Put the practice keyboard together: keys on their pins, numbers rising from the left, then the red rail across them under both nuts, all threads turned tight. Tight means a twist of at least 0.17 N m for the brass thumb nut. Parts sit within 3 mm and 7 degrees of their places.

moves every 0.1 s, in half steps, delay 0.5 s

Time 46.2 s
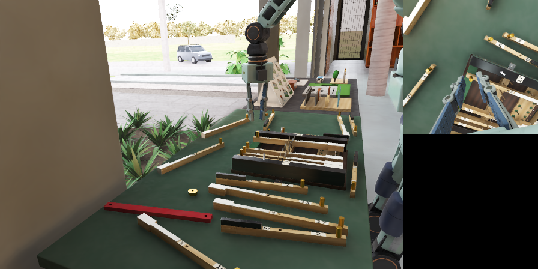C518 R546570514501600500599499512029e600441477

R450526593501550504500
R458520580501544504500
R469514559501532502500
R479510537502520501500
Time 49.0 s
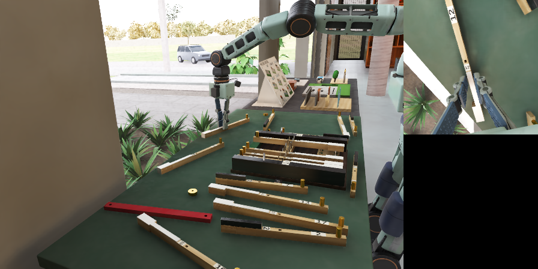C518 R520593562500600500568500427011e583490510

R515470479500488500500
R526444461500476500500e502420449
R540426445500464500500
R554422426501452498500
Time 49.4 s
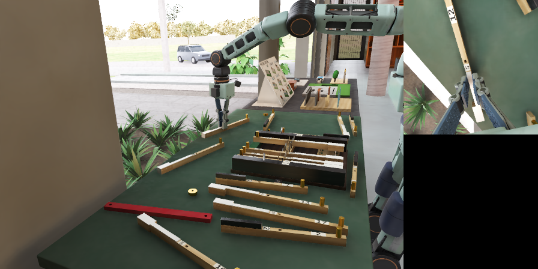C518 R520593562500600500568500427010e583490510

R565428413501442498500
R571452405499438496500
R572474403499438496500
R570492403499436496500
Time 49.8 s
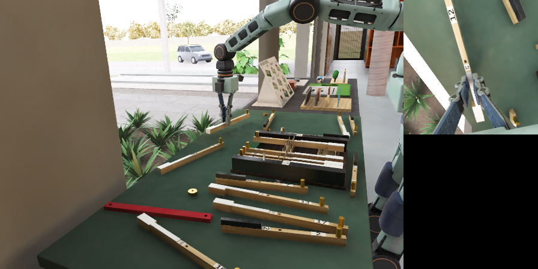C518 R525584556499600500578501437010e583479504

R570498403501436498500
R570500403501436498500
R570500403499436498500
R570500403499438498500
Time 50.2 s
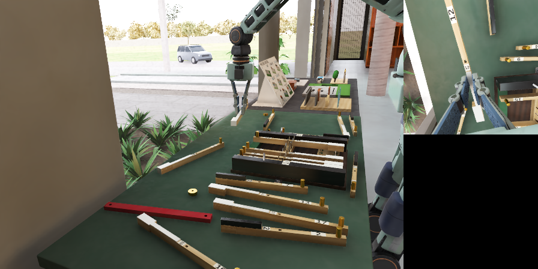C518 R541571534499600500598501481010e594449487

R570500403499438498500
R570500403499436498500
R567500406499438498500
R563500414499444498500
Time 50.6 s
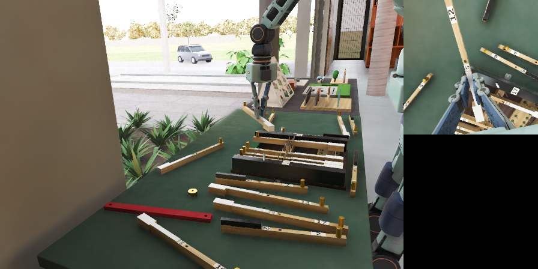C518 R556571513499600501595501530010e605435479

R555504424499450498500
R542514442499462498500
R526526461499476498500
R513528480498488499500
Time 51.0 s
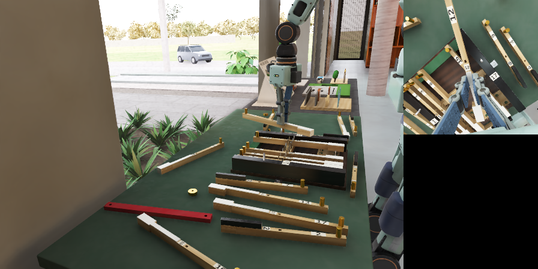C518 R569571494499600501574500567010e614428475

R504524493
R502512499500498500500
hold
R500500500
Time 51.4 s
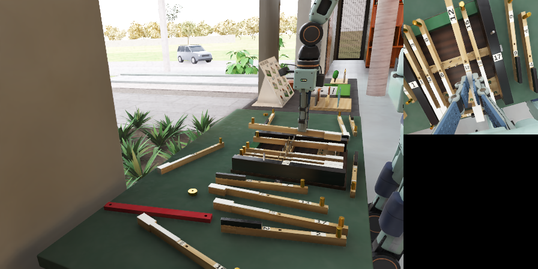C518 R580573480500600501548500588010e620424471

hold
hold
hold
R498502501
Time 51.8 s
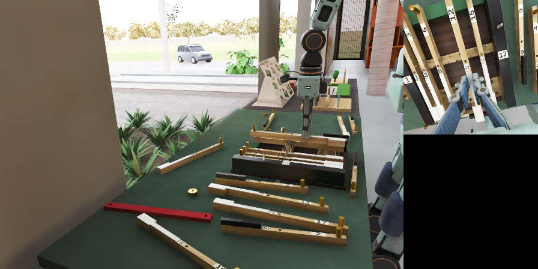C518 R581577478500600500544500590010e617426471

R497506503
R497508503
R498510501
R500510500
R502510499
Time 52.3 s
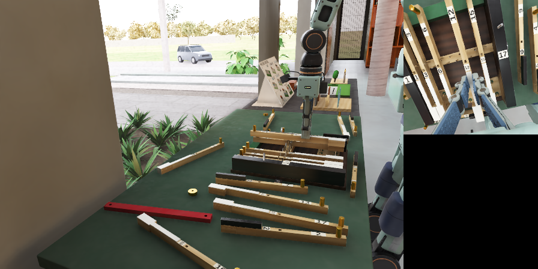C518 R581577478500600500545500590010e617427471

R502510499
R500510500
R500510500
R500510500
